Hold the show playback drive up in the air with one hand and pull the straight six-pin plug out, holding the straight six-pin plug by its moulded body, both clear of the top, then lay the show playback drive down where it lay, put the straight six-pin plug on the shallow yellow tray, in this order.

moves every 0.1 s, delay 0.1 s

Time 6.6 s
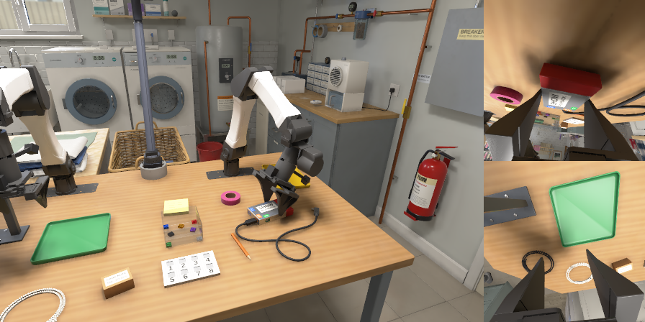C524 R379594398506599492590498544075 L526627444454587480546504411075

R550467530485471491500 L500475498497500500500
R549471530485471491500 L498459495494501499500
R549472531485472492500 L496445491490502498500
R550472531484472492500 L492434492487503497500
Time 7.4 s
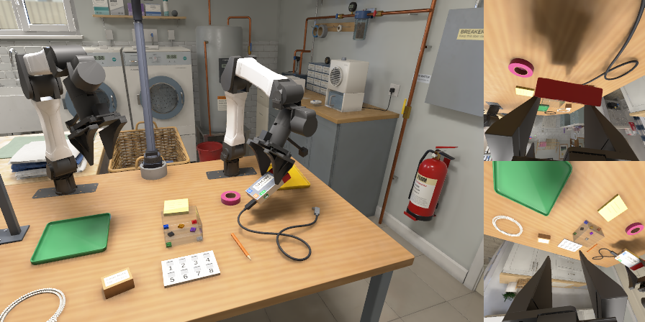C524 R416574419541587471542510590041 L521599444458585470541488409075

R555478527484472493500 L465438505479505496500
R558475528483472491500 L460440505477506495500
R560473528483472490500 L457444506476507495500
R563476531484471491500 L456454508478506495500
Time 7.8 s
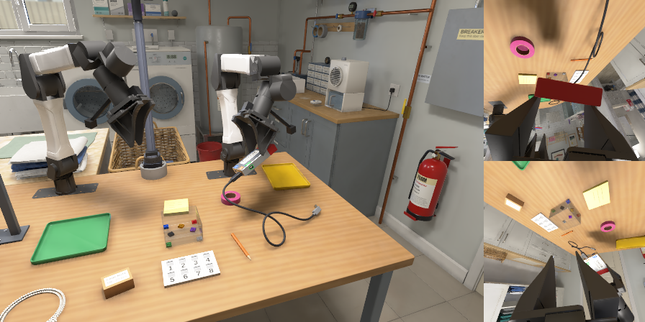C524 R438565432562574475505528596039 L508578448463580452532463413075

R566481532485471491500 L458465509482505497500
R564487530486474492500 L466476506486504498500
R558491527488478493500 L477483501
R547495519491484495500 L487487497491501498500
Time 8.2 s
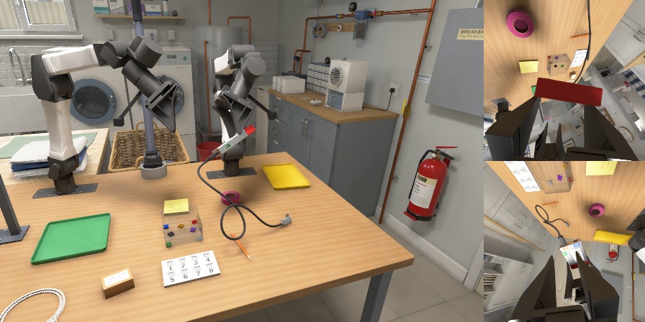C524 R460560443575564486478545586039 L495571453463574445528452417075

R535499511494490496500 L495488493492501499500
R521501506 L499488492
R512500503
hold
